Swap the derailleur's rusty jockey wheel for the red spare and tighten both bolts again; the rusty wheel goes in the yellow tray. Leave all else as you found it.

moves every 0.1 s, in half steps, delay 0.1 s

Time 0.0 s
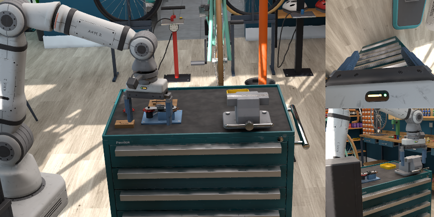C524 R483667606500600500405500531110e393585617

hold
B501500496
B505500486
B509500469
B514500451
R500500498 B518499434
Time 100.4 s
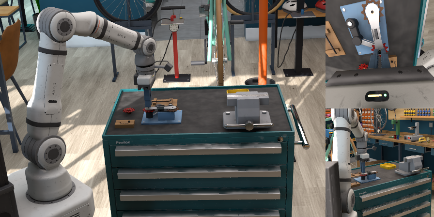C524 R476698712500600500485500401007e414602655

R438474484500494500500
R411490479500492500500
R400506476500492500500
R407518477500492500500
R431536482
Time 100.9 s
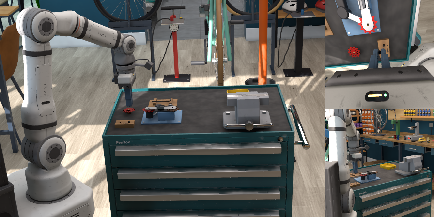C524 R457695707501600500490500400007e402598645

R458552489500496502500
R483550496
R496538500
R500520500
R500508500
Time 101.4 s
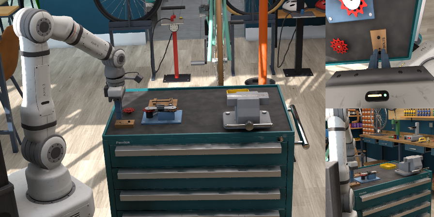C524 R449706705500600500493500400007e399598643

hold
hold
hold
R500510500
R500518498
R500520500
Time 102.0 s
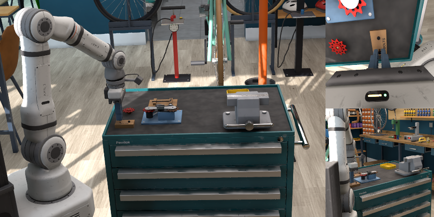C524 R449708705500600500493500400007e400598644

R502516500
R500510500
hold
hold
R500502500500500500525
hold
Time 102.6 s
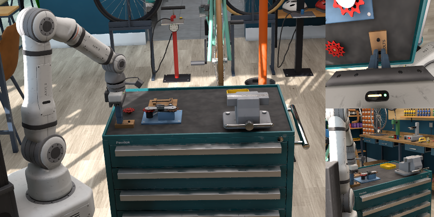C524 R449710705500600500493500400007e401598646

hold
hold
hold
hold
R500492498
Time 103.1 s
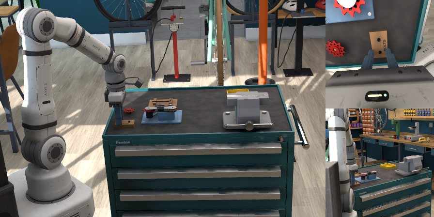C524 R449710705500600501493501400031e401598646

R500472498
R504448500
R508436501
R527438503
R551448508
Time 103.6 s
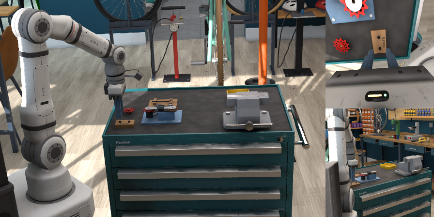C524 R450701705500600501493501400032e398598642

R574466511
R590484513
R596494514
R599498516
R590498513
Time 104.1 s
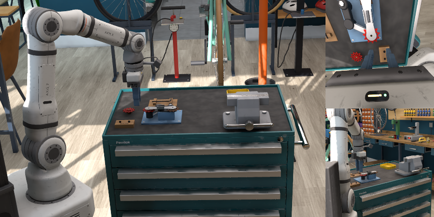C524 R469693708500600500493500400032e407599649

R580498510
R558504509
R533512506
R512514502
R504508500
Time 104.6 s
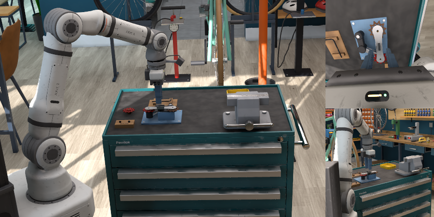C524 R487694711500600500493500400032e419603656

hold
hold
hold
R498514500
R498528502
R498530502
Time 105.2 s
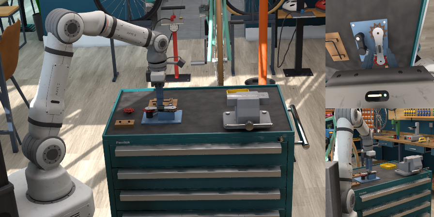C524 R488695711500600500493500400032e420604657

R500520500
R500510498
hold
hold
hold
